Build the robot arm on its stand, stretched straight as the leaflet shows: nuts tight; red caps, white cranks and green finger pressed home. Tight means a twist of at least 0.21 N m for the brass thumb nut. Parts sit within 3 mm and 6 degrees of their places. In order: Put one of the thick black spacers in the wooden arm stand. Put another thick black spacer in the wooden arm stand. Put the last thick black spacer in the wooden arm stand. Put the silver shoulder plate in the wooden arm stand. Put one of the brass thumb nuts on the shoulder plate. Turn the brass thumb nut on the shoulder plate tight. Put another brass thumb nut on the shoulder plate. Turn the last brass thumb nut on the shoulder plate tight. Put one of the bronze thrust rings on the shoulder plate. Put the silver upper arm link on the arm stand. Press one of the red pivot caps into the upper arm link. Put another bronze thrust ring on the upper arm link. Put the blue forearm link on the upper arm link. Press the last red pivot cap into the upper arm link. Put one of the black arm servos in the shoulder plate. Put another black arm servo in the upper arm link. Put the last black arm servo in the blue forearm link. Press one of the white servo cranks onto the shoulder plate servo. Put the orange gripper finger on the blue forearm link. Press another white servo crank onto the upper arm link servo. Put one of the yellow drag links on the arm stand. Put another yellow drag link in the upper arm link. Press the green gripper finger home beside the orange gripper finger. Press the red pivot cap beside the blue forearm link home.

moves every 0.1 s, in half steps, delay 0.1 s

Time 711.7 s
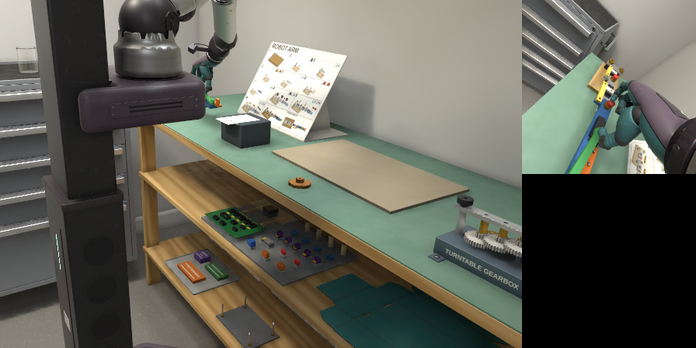C521 R453583676492599511442487580039t515509615i515583615m506544574r490540566l478539559e479486577

hold
R500504496500498500500
hold
Ri500500501
Rt499500500
Ri500501501
R498506496498498500500
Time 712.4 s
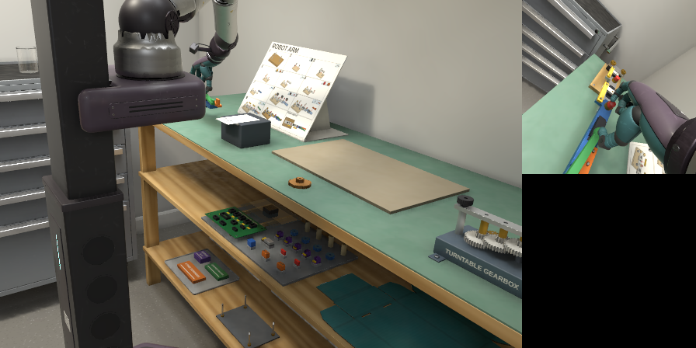C521 R452583675492599511440487579039t515510615i515583616m506544574r490540566l478539559e479486577

R497506494498494498500i500501500
R495506493498488498500t500501500
hold
hold
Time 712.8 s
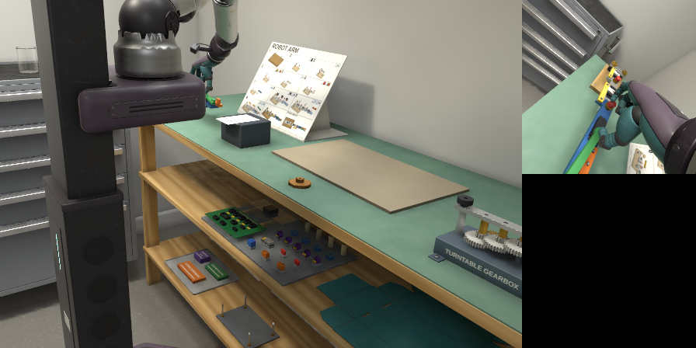C521 R452583675492599510437487577039t515510615i515584615m506544574r490540566l478539559e479487577

hold
hold
Rt501500500
hold
hold
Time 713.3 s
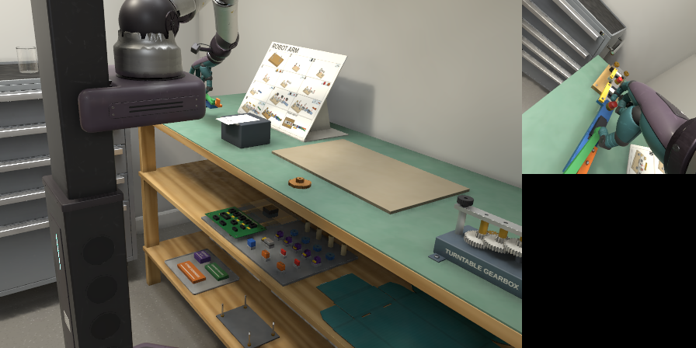C521 R452584675492599509436488575039t514510614i515584616m506544574r490540566l478539559e479487577

R498504496498500500500
R498506496498496500500
R497506494498492500500
R497506494498490500500
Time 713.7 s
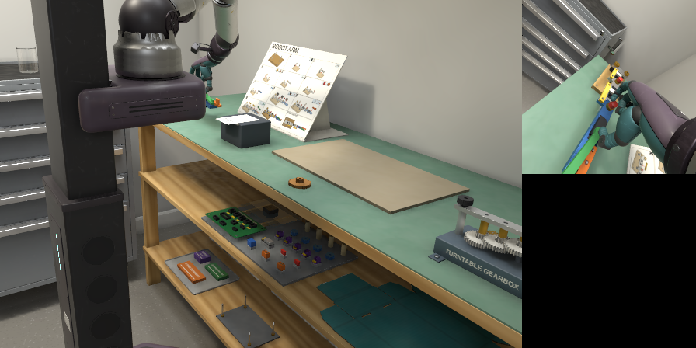C521 R452584675492599509435488575039t515510614i515584616m506544574r490540566l478539559e479487578

Rt500499501i500499500
R497504494500496500500
hold
hold
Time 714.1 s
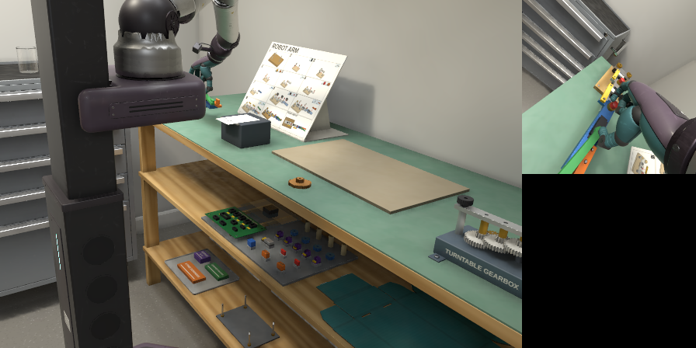C521 R452584675492599507432489573038t515510614i515584616m506544574r490540566l478539559e478489578

R498504496
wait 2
R498504496498498500500t501499501
R497504494498492498500
R495504493498488500500
R495504493500488500500t501498501
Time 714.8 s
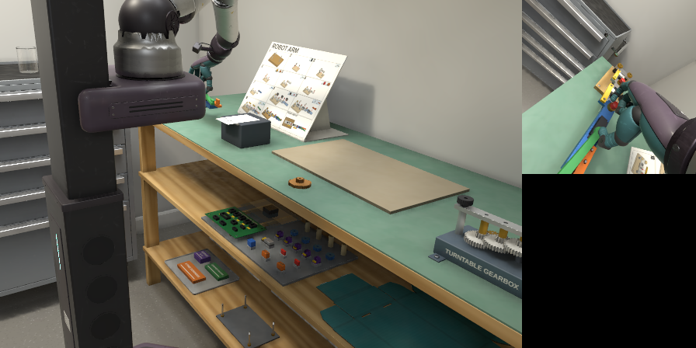C521 R452584675492599507431490572038t515510615i515584616m506544574r490540566l478539559e478489578

R497504494
hold
hold
hold
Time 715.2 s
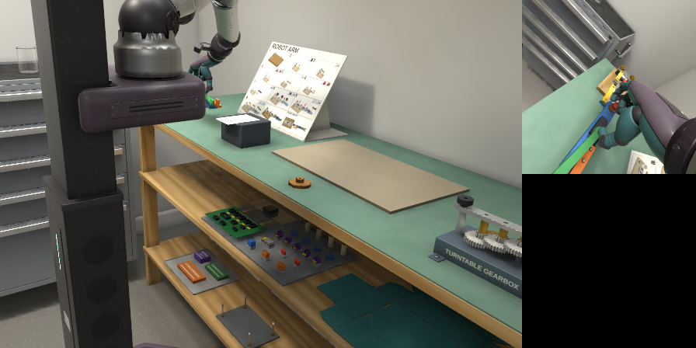C521 R452584674493600506428490568039t515510615i515584616m506544574r490540566l478539559e478490579

R497506494500500500500
R497506494498498500500t500498500
R497506494498494500500
R497506492498488500500
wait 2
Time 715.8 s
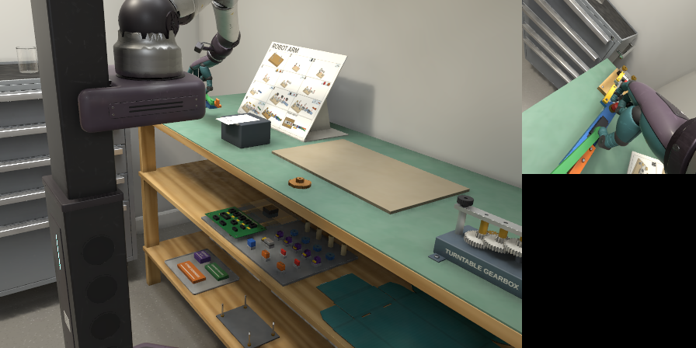C521 R451584674493600505426491567039t515510614i515584616m506544574r490540566l478539559e477491579

hold
hold
R498500496t501498501
R498498496
R498494496
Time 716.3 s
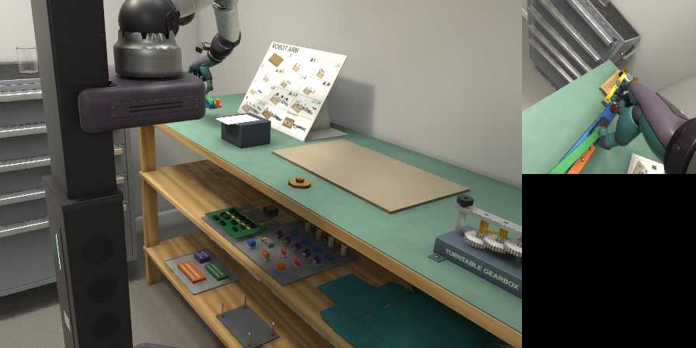C521 R451584674493600505424492565039t515510614i515584616m506544574r490540566l478539559e477491579

R499490494
R499484494
R500480496
R500482496t500501500
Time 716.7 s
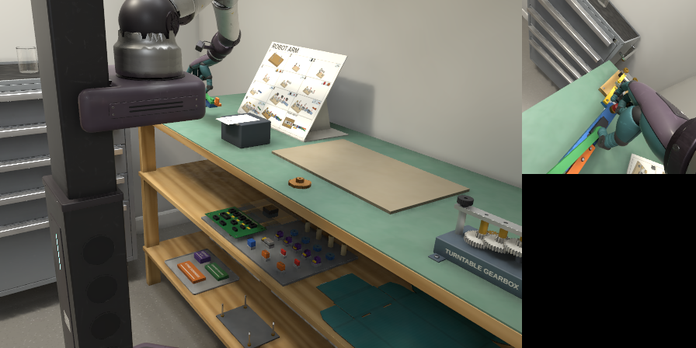C521 R451583674493600504424492564040t516509615i515584616m506544574r490540566l478539559e477490579

hold
hold
hold
hold
